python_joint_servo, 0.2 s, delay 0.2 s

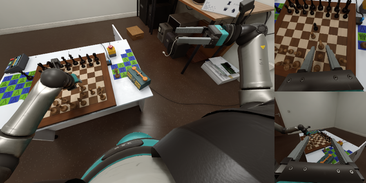R joints -3 47 34 101 -53 82 -54, 368 -290 362, 47 88 -7, 88 -47 -10, 80. L joints 26 38 -36 111 -164 85 54, 486 213 120, 58 15 -80, 25 -97 0, 38. Torso joints 90. Camera 75 -22 545, 50 -16 -85, -32 -95 0
right.servo_j([-0.052, 0.818, 0.600, 1.756, -0.924, 1.431, -0.942])
right.gripper.move(0.080)
left.servo_j([0.450, 0.658, -0.630, 1.937, -2.857, 1.481, 0.950])
left.gripper.move(0.038)
torso.move(0.090)

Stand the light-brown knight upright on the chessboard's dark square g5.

right.servo_j([-0.051, 0.819, 0.600, 1.756, -0.922, 1.431, -0.941])
left.servo_j([0.465, 0.643, -0.641, 1.911, -2.850, 1.490, 0.952])
